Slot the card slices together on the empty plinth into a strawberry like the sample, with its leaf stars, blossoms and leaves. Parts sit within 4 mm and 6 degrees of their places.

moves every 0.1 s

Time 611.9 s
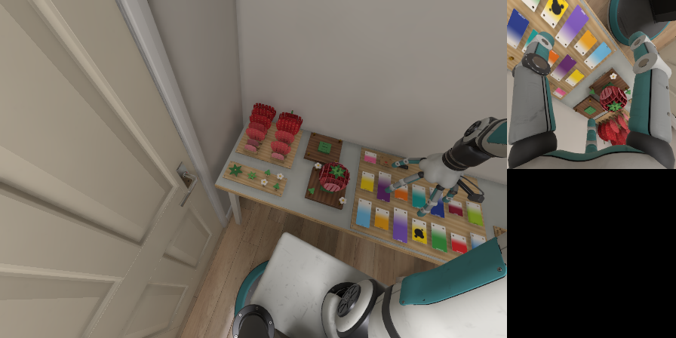C560 R634657318500600500413500549158t500410647i585472647m553573647r447573647l415472647e580534256

R500499499
B502503502
B509512507
B517525514
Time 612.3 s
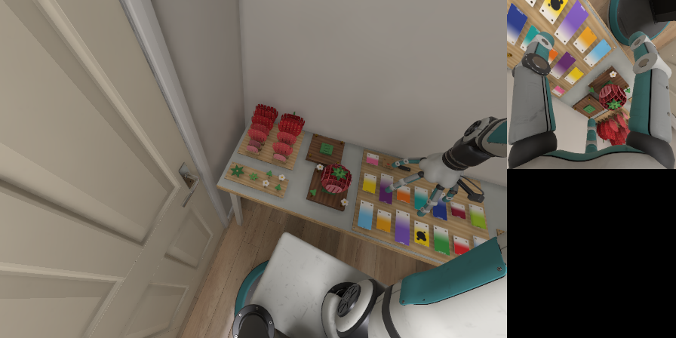C560 R634657318500600500413500549158t500410647i585472647m553573647r447573647l415472647e579534258

B524536520
B530543524
B533547526
B532548527
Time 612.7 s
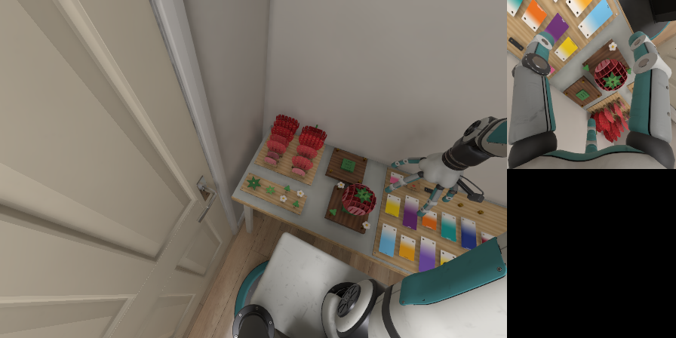C561 R634657318500600500413500549158t500410647i585472647m553573647r447573647l415472647e582534252

B530545526
B526539522
B520529517
B512518511
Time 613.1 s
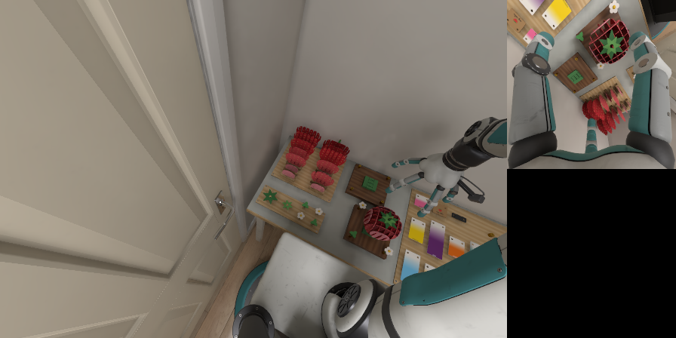C561 R634657317500600499413501549158t500410647i585472647m553573647r447573647l415472647e581534254

hold
hold
hold
hold
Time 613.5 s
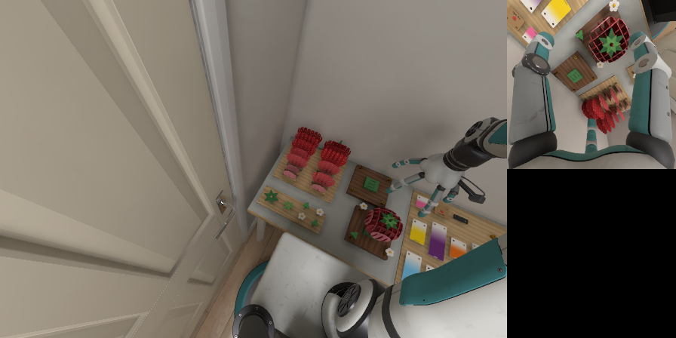C560 R634657318500600500413500549158t500410647i585472647m553573647r447573647l415472647e579534256

hold
R499500500
hold
hold
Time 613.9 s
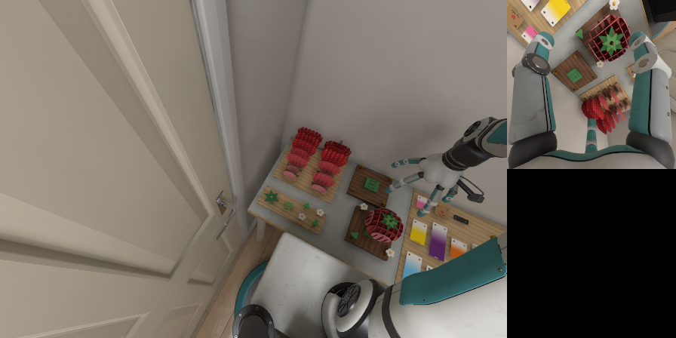C560 R634657317500600500413500549158t500410647i585472647m553573647r447573647l415472647e580534256

hold
hold
R491492499500507500500t500502500i498501500m499498500r501498500l502501500
R482486498500514500500t500505500i495502500m497496500r503496500l505502500
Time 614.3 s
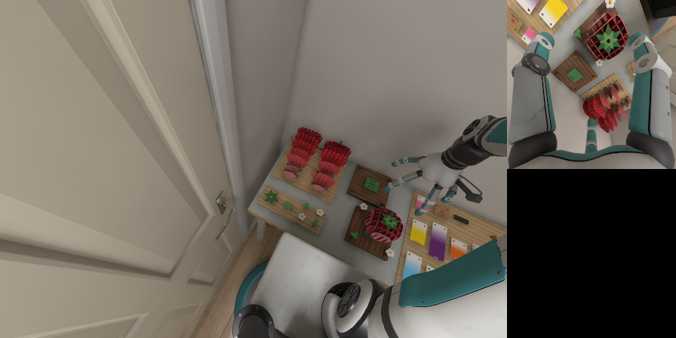C560 R631655317500600500417500555158t500411647i584473647m552572647r448572647l416473647e578533255

R474487497500517500500t500509500i492503500m495493500r505493500l508503500
R469493498500517500500t500510500i490503500m494492500r506492500l510503500
R468497499500518500500t500510500i490503500m494491500r506491500l510503500
R468499499500519500500t500507500i490503500m494491500r506491500l510503500
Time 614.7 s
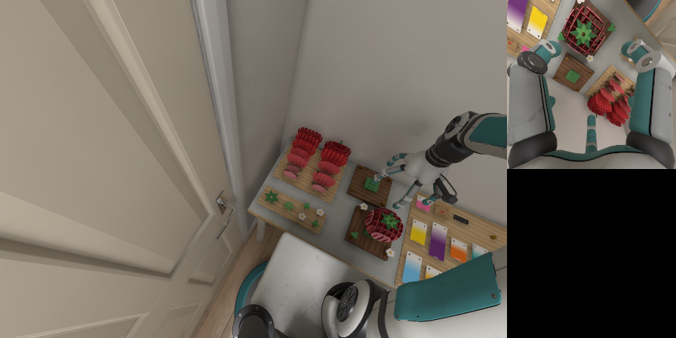C560 R618652317501600500435501576137t500423647i573476647m545562647r455562647l427476647e572530250

R467500498500518501500t500506500i490503500m494491500r506491500l510503500
R467501497500518501500t500505500i490503500m493491500r507491500l510503500
R468502498500518500500t500506500i490503500m493491500r507491500l510503500
R468503498501518500500t500507500i490503500m493491500r507491500l510503500
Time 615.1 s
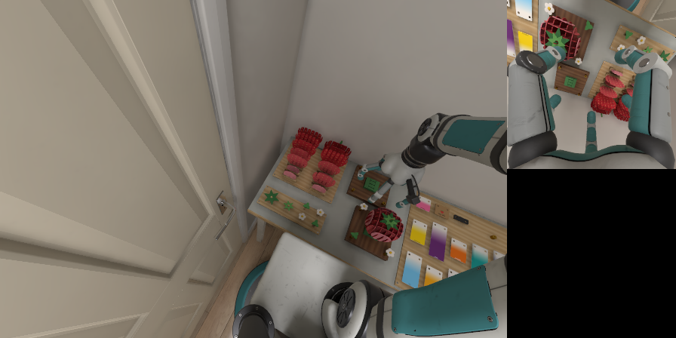C560 R603653317501600500458501591115t500430647i561480647m537551647r463551647l439480647e566529246

R468504498501519501500t500508500i489504500m493491500r507491500l511504500
R468505498500519501500t500508500i489504500m493491500r507491500l511504500
R468506498500518501500t500509500i489504500m493491500r507491500l511504500
R469506498500518501500t500509500i489503500m493490500r507490500l511503500
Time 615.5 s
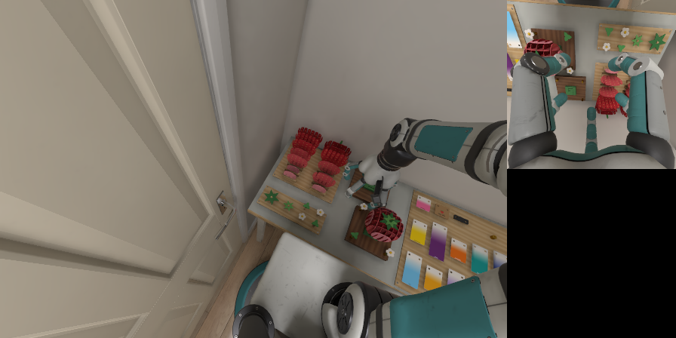C560 R589656317500600500486500599091t500440647i549484647m530541647r470541647l451484647e563528243

R469506498500518500500t500509500i489503500m493490500r507490500l511503500
R469507498500518500500t500509500i488504500m493490500r507490500l512504500
R469507498501519501500t500510500i488504500m493490500r507490500l512504500
R469508498501519501500t500511500i488504500m493490500r507490500l512504500
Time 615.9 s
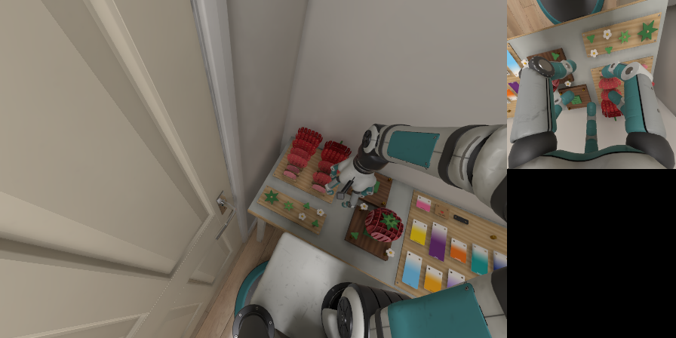C560 R575659316501600500514500599065t500452647i536488647m522530647r478530647l464488647e561528242

R470509498500518501500t500511500i488504500m493490500r507490500l512504500
R470511498500518501500t500511499i494502499m496495499r504495499l506502499
R471512498500519501500t500511499i494502499m496495499r504495499l506502499
R472514499500518500500t500511500i496502500l504502500
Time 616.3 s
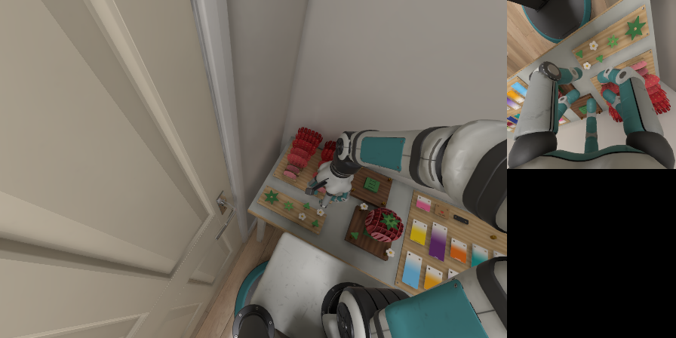C560 R561665316500600500542500591044t500465646i527491646m516522646r484522646l473491646e559529245

R476517498500512500500t500511500i496501500m498497500r502497500l504501500
R481519498501505501500t500505498i491503496m494492496r506492496l509503496
R490516499t500501500i499500500m500499500r500499500l501500500
R498511499t500502500
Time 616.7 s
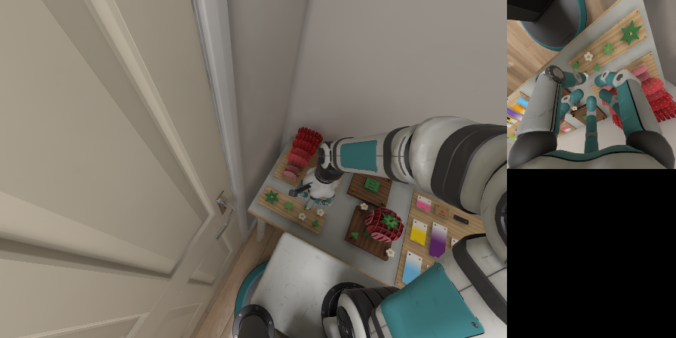C560 R554672316500600500549500587032t500472646i521493645m513518645r487518645l479493645e558530252

R500505499t500505499i496501499m498497499r502497499l504501499
Rt500513494i483506491m490486491r510486491l517506491
Rt500501501i501500501m501501501r499501501l499500501
hold
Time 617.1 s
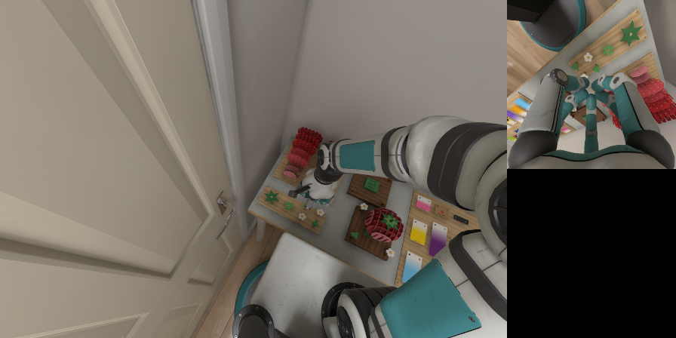C560 R554673316500600500548500588019t500479644i515495643m510513643r490513643l485495643e557530253

R501500499t500494504i511496505l489496505
Rm503505502r497505502
R501501499
R501507499l499500500e500508500
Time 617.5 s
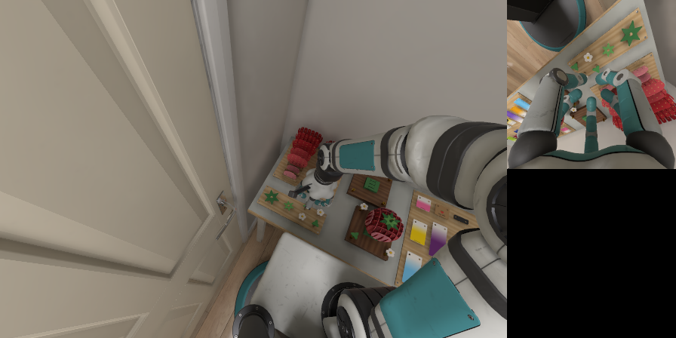C560 R554674316500600500548500588033t500475647i523492647m514520646r486520646l477492647e557530254

R501515498e500517499
R500521498e500521501
R500525499e499522506
R501523500e500521504
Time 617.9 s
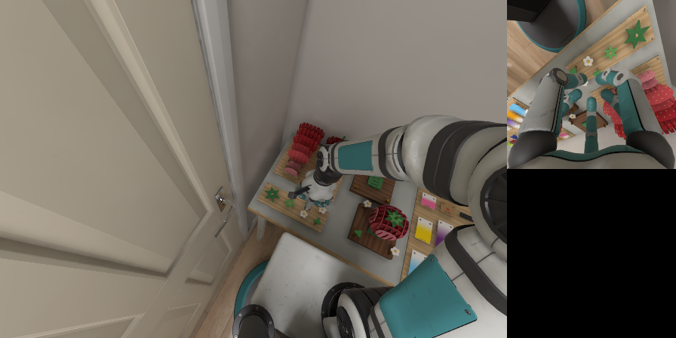C560 R554675316500600500548500588034t500475647i524492647m514520646r486520646l476492647e557531255

R501519500e500520500
R501518499e500520499
R500519498e500520500
R500518499e500520500
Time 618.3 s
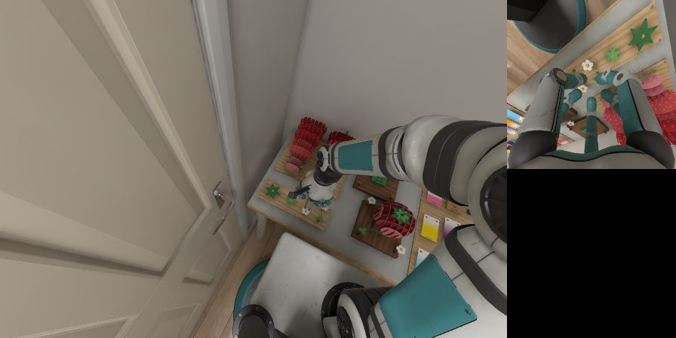C560 R554675316500600500548500588034t500475647i524492647m514520646r485520646l476492647e557530255

R501515499e500519497
R501509499e500515494
Re500507496
hold
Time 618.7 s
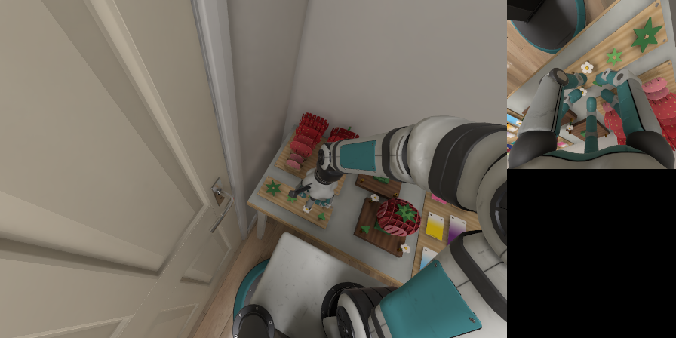C560 R554673316500600500548500588034t500475647i524492647m514520646r486520646l476492647e557530253

hold
hold
hold
R501512497500501500500
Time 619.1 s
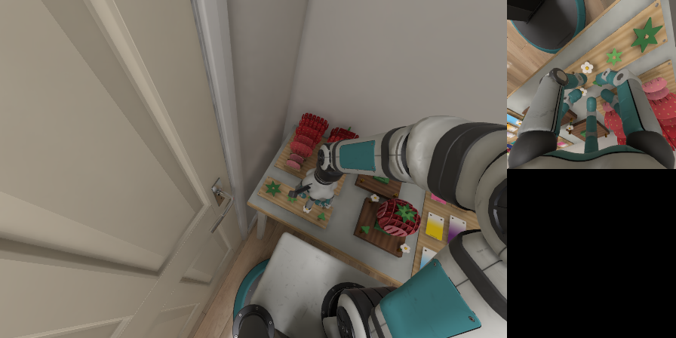C560 R554673316500600500548500588034t500475647i524492647m514520646r485520646l476492647e557530253

R501524495
R502531494
R502533494500500500500
R501531495
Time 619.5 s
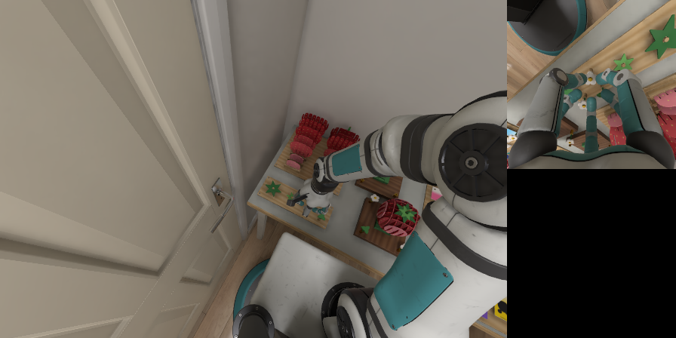C560 R554688314500600499549500587034t500475647i524492647m514520646r486520646l476492647e557534265

R501527496
R501520497
R501513498
R500506499
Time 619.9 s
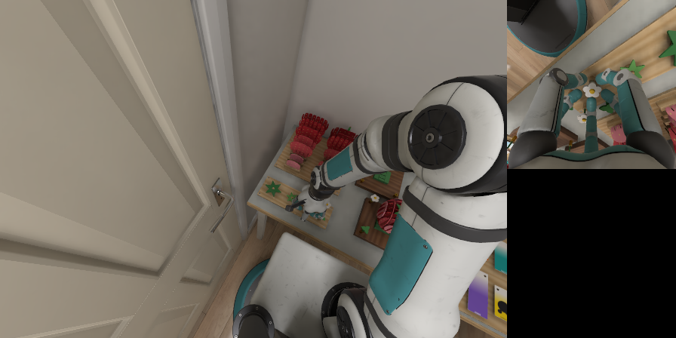C560 R555696313500600499549500587034t500475647i524492647m514520646r486520646l476492647e557539274

hold
hold
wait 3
R501499498
hold
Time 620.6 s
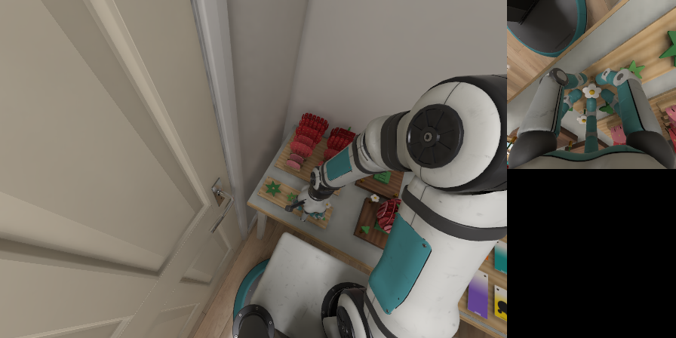C560 R554696313500600500549500587034t500475647i524492647m514520646r486520646l476492647e556539275

hold
hold
Rt500504500i497501500m498497500r502497500l503501500
Rt500508500i493502500m496495500r504495500l507502500
Rt500511500i490503500m494492500r506492500l510503500
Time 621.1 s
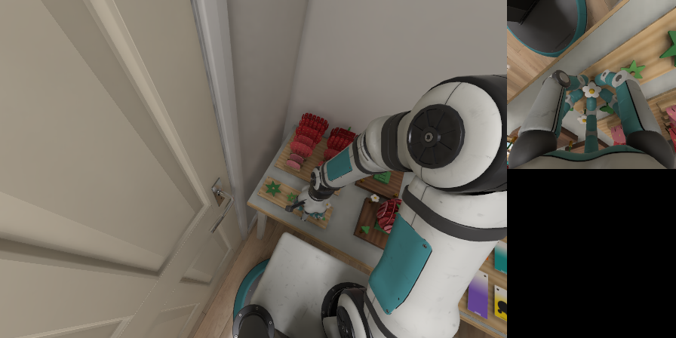C560 R555696313500600500549500587026t500480647i521493647m513518647r487518647l480493647e557539275

Rt500506500i490504500m494491500r506491500l510503500
Rt500503498i497501498m499498498r502498498l502501498
Rt500505496i493502495m496494495r504494495l507502495
R501493499t500506496
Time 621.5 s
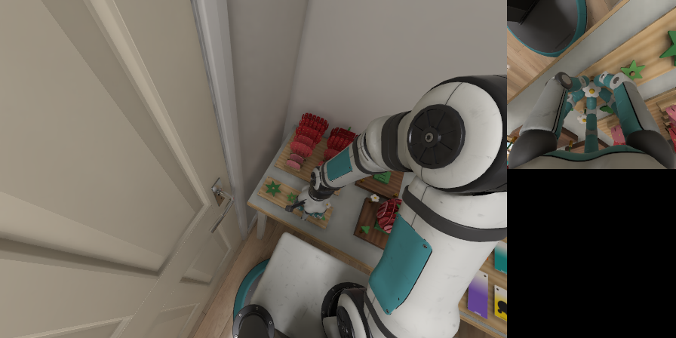C560 R555696313500600500549500587024t500481647i519494647m512517647r488517647l481494647e557539275

R501480499l506502496
R508470502
R520465509
R533467516
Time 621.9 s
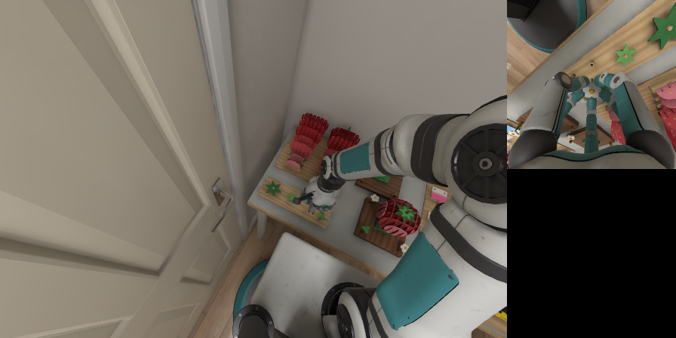C560 R561683316500600500549500587024t500481647i519494647m512517647r488517647l481494646e559534264

R542475520
R546483523
R548488524
R548492524
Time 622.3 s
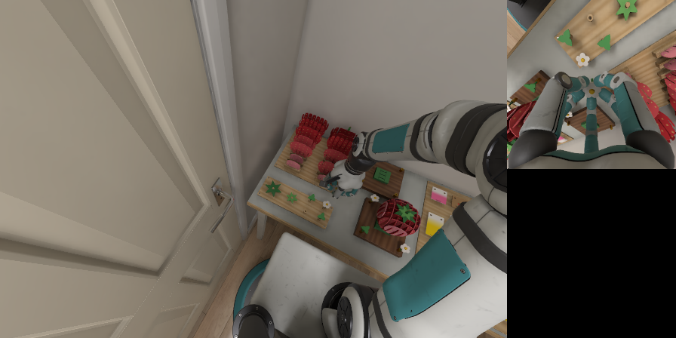C560 R578676325499600500549501587024t500481647i519494647m512517647r488517647l481494646e565534263

R549495524
R549498524
R549501524
R548505524
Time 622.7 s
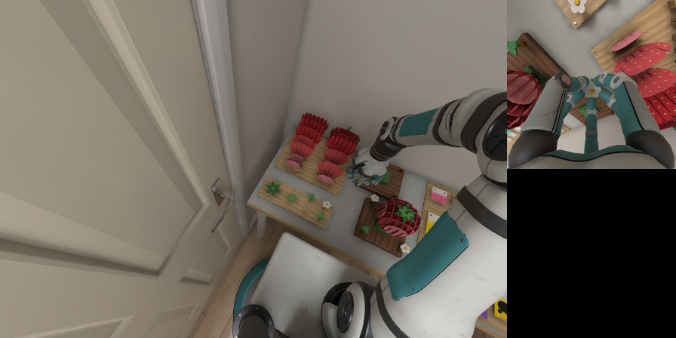C560 R603676337499600499549501587024t500481647i519494647m512517647r488517647l481494646e574539271

R546509522
R538513518
R528517513
R516518507
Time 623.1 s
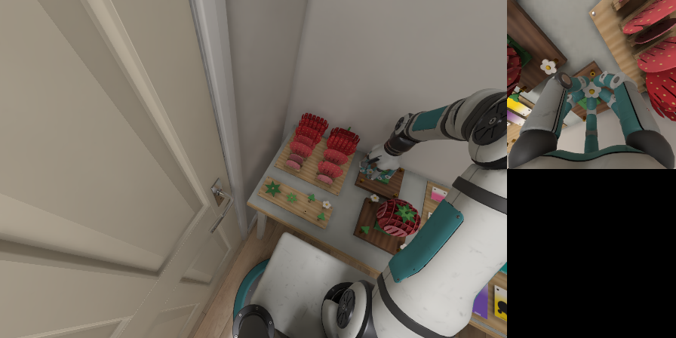C561 R618683345499600499549501587024t500481647i519494647m512517647r488517647l481494646e584547280

R506514502
R501508499
hold
R499500499500501500500
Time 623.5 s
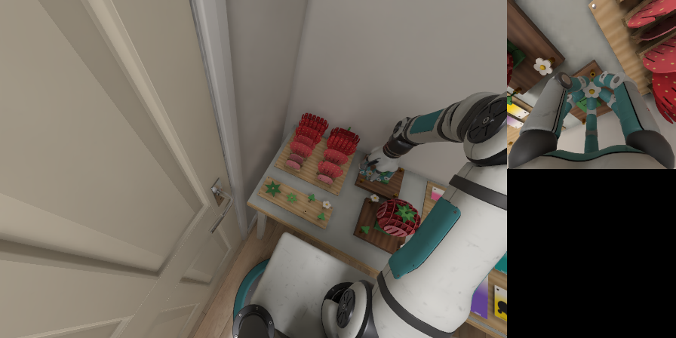C561 R618686345500600500549500587024t500481647i519494647m512517647r488517647l481494646e586550283

hold
R500500499
R501502499499500501500
R500506500497500504500
